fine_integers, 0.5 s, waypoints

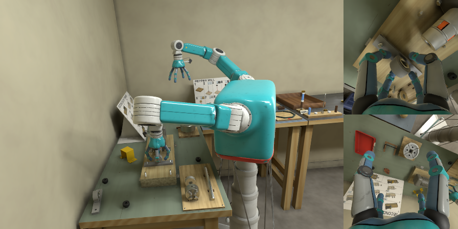R 466 -280 372, 0 0 -100, 0 100 0, 126, tips 0 -73 123, 72 0 123, 0 72 123, -72 0 123. L 393 242 76, 6 -2 -100, 42 -91 4, 36, tips 0 32 123, 35 0 123, 0 -17 121, -35 0 123. Base. Camera -94 1052 634, 41 -85 -33, -91 -41 -8
46645,-28042,37212,16,-31394,-7,12610,0,-7257,12321,7238,0,12328,0,7242,12326,-7240,0,12327,39315,24214,7579,30382,6719,793,3562,0,3188,12328,3475,0,12292,0,-1714,12079,-3510,0,12286,0,0,0

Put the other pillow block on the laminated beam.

46681,-28027,37215,3,-31405,-3,12610,0,-7253,12323,7235,0,12329,0,7235,12329,-7235,0,12329,39498,24295,8579,30357,6708,724,5259,0,3249,12337,3486,0,12242,0,-3320,12309,-3520,0,12289,-3,2,-4
